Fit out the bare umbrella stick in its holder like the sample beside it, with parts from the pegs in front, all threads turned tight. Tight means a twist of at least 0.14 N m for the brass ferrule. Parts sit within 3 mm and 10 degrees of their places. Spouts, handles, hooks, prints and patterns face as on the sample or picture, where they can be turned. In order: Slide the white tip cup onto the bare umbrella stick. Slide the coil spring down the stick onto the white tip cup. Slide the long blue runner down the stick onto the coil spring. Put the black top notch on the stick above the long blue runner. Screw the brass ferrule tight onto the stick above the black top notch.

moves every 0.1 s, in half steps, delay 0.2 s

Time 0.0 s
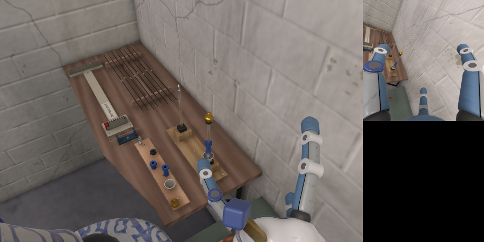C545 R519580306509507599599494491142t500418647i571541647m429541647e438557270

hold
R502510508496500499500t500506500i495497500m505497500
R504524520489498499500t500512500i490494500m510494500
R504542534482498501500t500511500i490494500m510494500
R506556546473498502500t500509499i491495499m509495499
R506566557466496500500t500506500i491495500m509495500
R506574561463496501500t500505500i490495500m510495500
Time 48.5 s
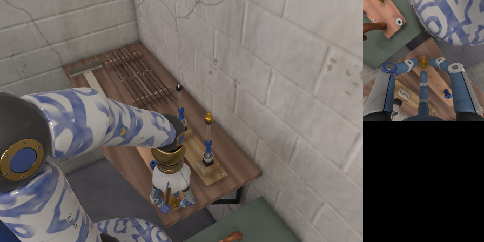C545 R482668346500600500419500558028t500478646i519511647m481511646e448552295

hold
Rt500505500i496497500m504498500
hold
Rt500505500i496497500
Rt500505500i495497500m504498500
Rt500505500i495497500m504498500
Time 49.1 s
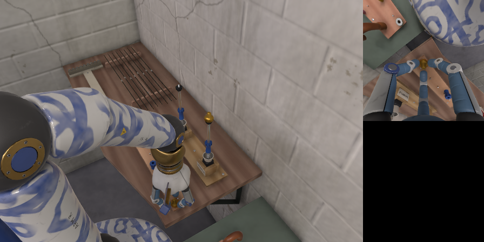C545 R481668346500600500419500558020t500482646i516509647m484509646e448552295

Rt500505500i495497500m504498500
Rt500505500i495497500m504497500
Rt500505500i499500500m504497500
Rt500502498i496498497m503498498
Rt500505496i491495494m507496495
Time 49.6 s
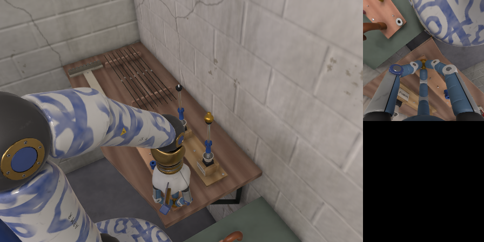C545 R481668346500600500419500558009t500489647i511506648m488507647e448552295

Rt500505496i490494494m508495494
Ri493496496m507496496
Rt500505498
hold
hold
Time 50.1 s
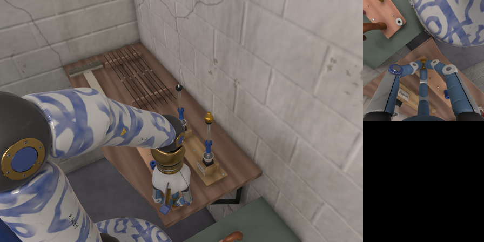C545 R481668346500600500419500558008t500489646i510505646m489506646e448552295

R500488500
R500474500500498500500i493496496
R501454502500492500500
R500434508500482500500t500506497m507496496
R501420518500466500500
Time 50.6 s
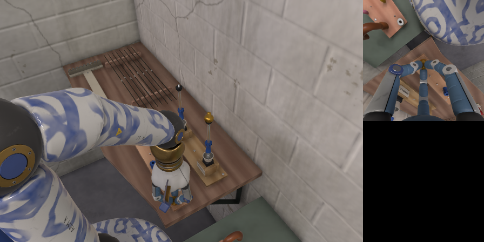C545 R481663346500600500417500556008t500489646i510505646m489506646e445552292

R503414532500452500500
R505414544501444502500
R505420553499438502500
R505428557498436501500
R505434559500436500500
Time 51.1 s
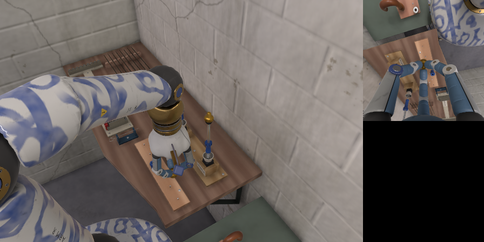C545 R482642354500600500402500521008t500489646i510505646m489506646e442553288

R504438561501436502500
R505442565501434502500
R506448569501434502500
R507450571502436501500
R506454575502436501500
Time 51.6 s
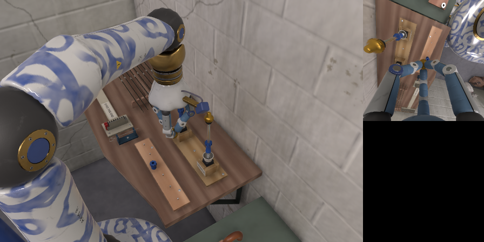C545 R483623373499600499410499456008t500489646i510505646m489506646e451552299

R506456582500436500500
R507464588500438500500
R506472590502442501500
R506484584502450501500
R505496574502462499500e547532565
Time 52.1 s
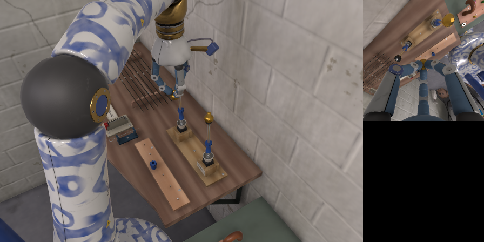C545 R485612395499600499450498414008t500489646i510505646m489506646e461556318

R504504555502474499500e547528544
R506506536502486501500e535520527
R501506518502492501500e519508513
R500506506
R500504500500500500500
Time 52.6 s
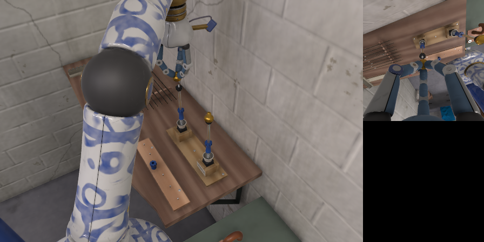C545 R485612407499600499470499405008t500489646i510505646m489506646e470562329

hold
R500500500
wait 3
R502504499
R502510499
R502516499
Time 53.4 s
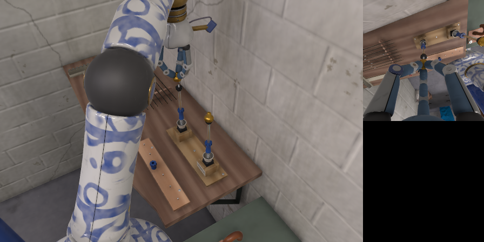C545 R485612408499600499470499405008t500489646i510505646m489506646e471562329

R502518499
R502514499
R502510499
R502508499
R500504500
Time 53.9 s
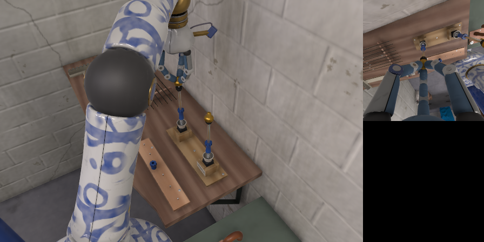C545 R486617408499600499470499405008t500489646i510505646m489506646e471562329

hold
hold
hold
R500502500500514500500t500509496i489494495m511494494
R500504500500532500500t500510495i488493493m513493493
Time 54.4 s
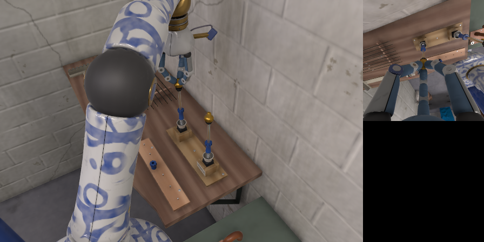C545 R486617408499600499470499405008t500489646i510505646m489506646e471562329

R499504498499562498500
R499502498499590498500
R499502498498600499500i487494493
R499502498498602499500
R500502500499604498500
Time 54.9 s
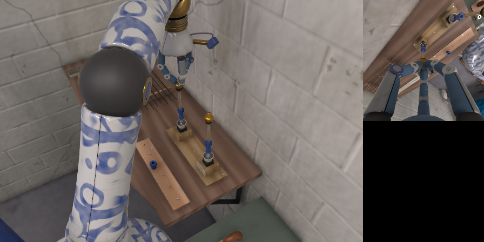C545 R486618407499600499419499441006t500489646i510505646m490507646e469561329

R498502501499604498500
R499502498498604501500
R499502498498604501500
R498502501499604498500
R498502501499604498500m511492493
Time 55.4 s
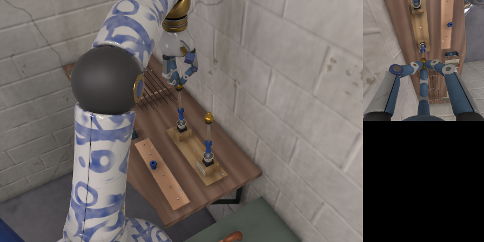C545 R486618407499600499406499534006t500490646i510505646m490507646e467561329

R500502500498604499500
R500502500498602499500
R498502501499602498500
R498502501499604498500
R499502502498604501500
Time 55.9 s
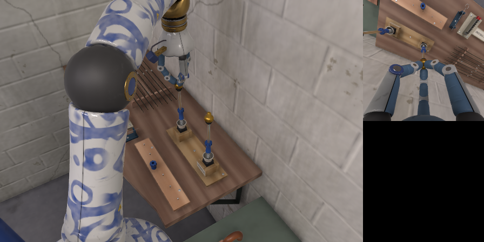C545 R486618407500600499475500597006t500489646i510505646m490507646e464561330

R501502502498604501500
R500502500499604498500
R500502500499604498500
R500502500499604498500
R501502502498602499500
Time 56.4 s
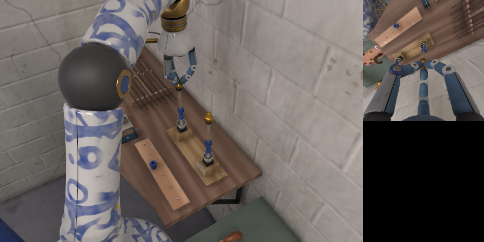C545 R486618408499600499567501575006t500489646i510505646m490507646e462561331

R500502500498602499500
R500502500499604498500i487495493m510491494
R500502500499604498500
R501502502499604498500
R501502502499604498500
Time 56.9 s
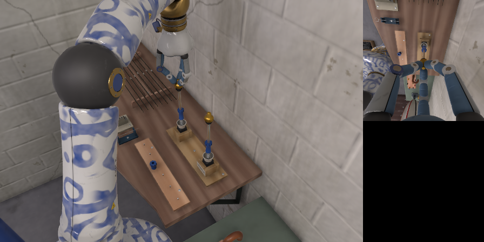C545 R486618408499600499599500487006t500489646i510505646m490506646e460561332

R502502499500602500500
R502502499500602500500
R500502500499604498500
R499502498498604499500
R501502498498596499500
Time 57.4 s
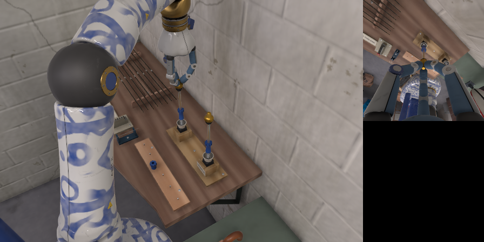C545 R486618408499600500553500415006t500489646i510505646m489506646e458561333

R502502499499560498500
hold
hold
hold
Rt500505498i493497497m506496497
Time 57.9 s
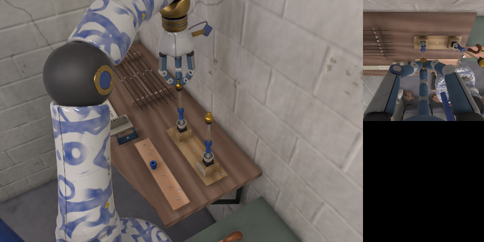C545 R486618408499600499500499400006t500489646i510505646m489506646e456561333

R500502500500494500500t500499500i499500500m501500500
R500502500500482500500i501500500m499500500
R500502500501466502500t500498500i501501500m499501500
R500502500501436502500t500498500i502501500m498501500
R500502500501408502500t500497500i503501500m498502500
R500502500501396502500t500491500i509505500m492505500
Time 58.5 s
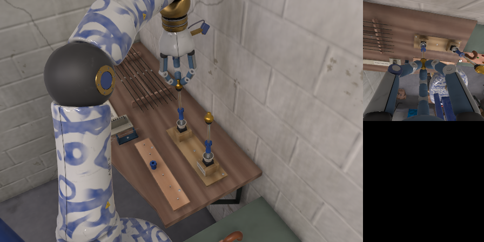C545 R486618408499600499527500404011t500487646i511506647m487507646e457561333

R500500500501394502500t500491500i509505500m492505500
R500500500501394502500i506504500m495503500
R500500500502394501500
R500500500502394501500
R499498498501394502500
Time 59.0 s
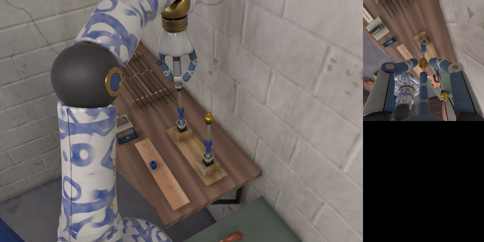C545 R486619408499600499595501470030t500477646i520511647m480511646e460561332

R502500499501396502500
R502502499501396502500
R500504500501394502500
R500504500501394502500
R500502500501394502500
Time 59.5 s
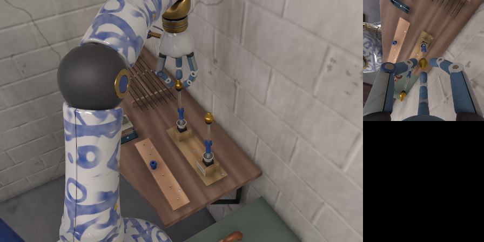C545 R486619408499600499583501556030t500477646i520511647m480511646e462561331

R500502500502396501500
R500504500502396501500e501500498
R499504498501394502500
R500504500500394500500
R502502499501396502500
